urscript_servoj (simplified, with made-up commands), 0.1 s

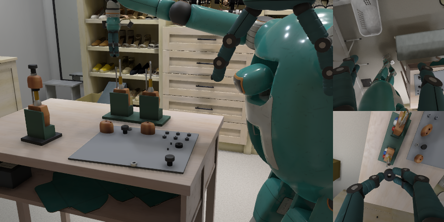R joints 99 61 -63 23 82 -105 -104, 565 -528 292, 0 0 -100, 4 100 0, 17, tips 0 -17 145, 12 16 146, -12 17 146. L joints 107 113 -67 111 -62 111 -7, 301 437 381, -1 0 -100, 82 -58 -1, 126, tips 0 75 145, 12 -74 147, -12 -74 147. Torso joints 474. Base. Camera 485 837 466, -10 -95 -31, -99 10 0
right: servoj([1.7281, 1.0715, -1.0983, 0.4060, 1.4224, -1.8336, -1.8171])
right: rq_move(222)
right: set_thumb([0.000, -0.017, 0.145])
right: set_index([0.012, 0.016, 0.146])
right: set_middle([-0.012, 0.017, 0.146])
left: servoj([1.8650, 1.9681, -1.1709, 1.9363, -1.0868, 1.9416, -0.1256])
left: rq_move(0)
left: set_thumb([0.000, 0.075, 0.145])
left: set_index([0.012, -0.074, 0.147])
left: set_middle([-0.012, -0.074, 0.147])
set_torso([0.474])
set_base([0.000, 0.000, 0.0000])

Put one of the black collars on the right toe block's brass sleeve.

right: servoj([1.6799, 1.1463, -1.0673, 0.5633, 1.4530, -1.8387, -1.7474])
right: rq_move(251)
right: set_thumb([0.000, -0.005, 0.141])
right: set_index([0.012, 0.005, 0.143])
right: set_middle([-0.012, 0.009, 0.143])
left: servoj([1.8661, 1.9685, -1.1697, 1.9387, -1.0856, 1.9425, -0.1230])
set_base([0.000, 0.000, -0.0001])
